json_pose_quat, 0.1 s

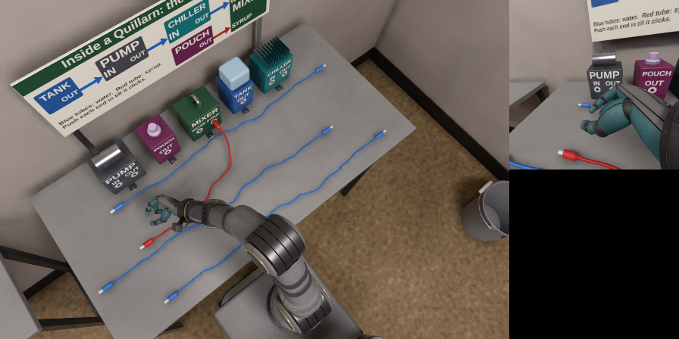R 483 179 105, 10 78 -61, 99 -13 0, 9, tips 13 24 104, 13 54 105, 5 36 62. Base. Camera 125 110 1139, 27 -23 -94, -61 -80 2
{"arm": {"position": [0.483, 0.179, 0.105], "rotation": [0.289, -0.674, -0.594, -0.330], "gripper": 0.009, "thumb": [0.013, 0.024, 0.104], "index": [0.013, 0.054, 0.105], "middle": [0.005, 0.036, 0.062]}, "base": [0.000, 0.000, 0.000]}

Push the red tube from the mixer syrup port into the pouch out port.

{"arm": {"position": [0.478, 0.193, 0.106], "rotation": [0.297, -0.656, -0.620, -0.312], "thumb": [0.012, 0.024, 0.104], "middle": [0.005, 0.036, 0.063]}}
